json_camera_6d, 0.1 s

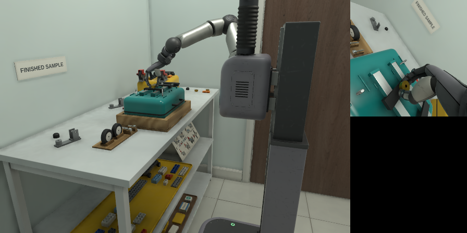R -101 -145 1186, 3 95 31, -98 -4 21, 17, tips 12 23 104, 20 53 105, 5 54 105, -9 36 47. Base. Camera 1153, -1 -95 -31
{"arm": {"position": [-0.101, -0.145, 1.186], "rotation": [-0.209, 0.305, -0.929, -0.978, -0.038, 0.207], "gripper": 0.017, "thumb": [0.012, 0.023, 0.104], "index": [0.020, 0.053, 0.105], "middle": [0.005, 0.054, 0.105], "ring": [-0.009, 0.036, 0.047]}, "base": [0.000, 0.000, 0.000]}

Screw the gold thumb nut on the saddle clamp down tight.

{"arm": {"position": [-0.101, -0.146, 1.188], "rotation": [-0.720, 0.225, -0.656, -0.693, -0.212, 0.689], "gripper": 0.003, "thumb": [0.015, 0.040, 0.099], "index": [0.019, 0.045, 0.103], "middle": [0.005, 0.044, 0.101], "ring": [-0.009, 0.036, 0.047]}, "base": [0.000, 0.000, 0.000]}
